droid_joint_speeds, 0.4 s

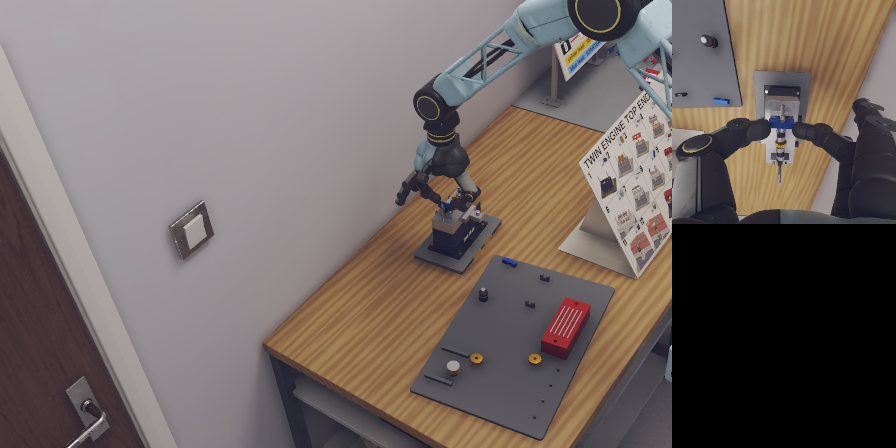R joints 4 44 6 91 -5 44 -4, 798 7 150, 1 2 -100, 99 13 2, 26, tips 0 -29 158, 30 98 176, 0 20 161, -30 94 177. Torso joints 556. Camera -174 1180 1424, 58 -50 -65, -73 -66 -14

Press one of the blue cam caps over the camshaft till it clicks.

[0.00, 0.02, 0.00, 0.00, 0.00, -0.02, 0.00, 0.93, 0.000, 0.000, 0.000, 0.000, 0.000, 0.000, 0.000, 0.000, 0.000, 0.000, 0.000, 0.000, 0.000]
